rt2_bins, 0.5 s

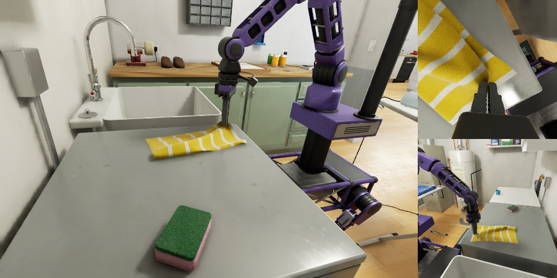R 504 88 40, -1 0 -100, -61 -80 1, 2. Camera 769 762 319, -27 -86 -44, -96 27 5

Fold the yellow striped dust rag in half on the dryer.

0 123 106 115 128 128 128 255
